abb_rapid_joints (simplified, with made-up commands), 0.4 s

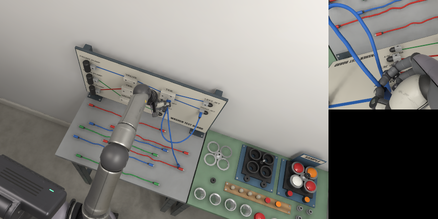R joints 145 10 -4 72 -37 -55 -93, 580 -371 325, 27 -88 -38, 8 41 -91, 0, tips 14 31 91, 16 46 92, 6 38 53, -9 37 46. Torso joints 845. Base. Camera 4 -310 1443, 45 -3 -89, 15 -98 11
MoveAbsJ [145.0,10.5,-4.0,72.2,-37.5,-55.4,-93.2], v10, fine, tool0;
g_MoveTo 0.0;
Set_thumb [14.3,30.9,90.8];
Set_index [16.0,46.1,92.2];
Set_middle [5.6,37.7,52.7];
Set_ring [-9.1,36.6,46.3];
Set_torso [845.0];
Set_base [0.0,0.0,0.0];

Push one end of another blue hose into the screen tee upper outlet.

MoveAbsJ [141.4,11.4,-3.9,66.1,-35.8,-58.2,-92.3], v80, fine, tool0;
Set_thumb [15.7,38.1,86.9];
Set_index [17.1,39.3,88.3];
Set_middle [5.6,37.5,52.9];
Set_ring [-9.2,36.7,46.3];
